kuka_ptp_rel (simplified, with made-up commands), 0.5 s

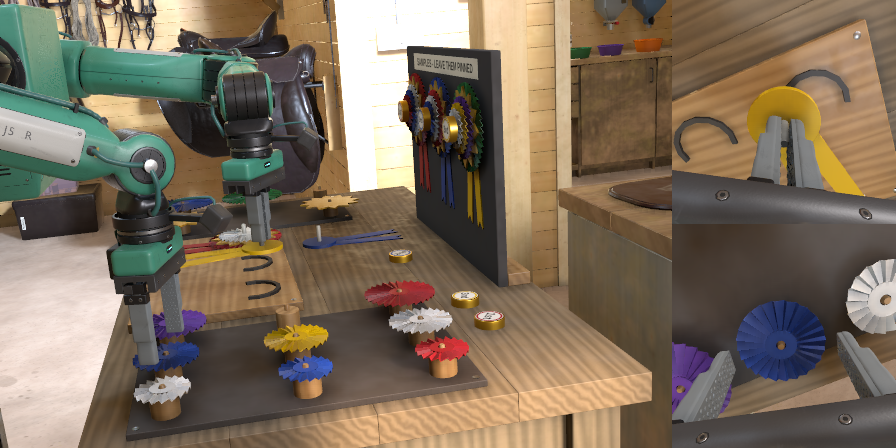R joints 58 106 -82 127 83 -67 39, 318 -533 942, 0 -1 -100, -27 -96 0, 86. L joints 81 -14 -90 78 -99 90 -121, 460 -238 977, 0 0 -100, -55 -83 0, 6. Torso joints 687. Base. Camera 402 -1429 1281, 14 96 -24, 98 -17 -8

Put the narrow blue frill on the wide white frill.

R: PTP_REL {A1 0.00, A2 -0.03, A3 0.03, A4 0.05, A5 -0.04, A6 -0.05, A7 0.09}
L: PTP_REL {A1 -3.15, A2 -4.35, A3 -3.81, A4 -5.02, A5 -1.79, A6 -3.22, A7 -5.04}
L: GRIP(0.4)
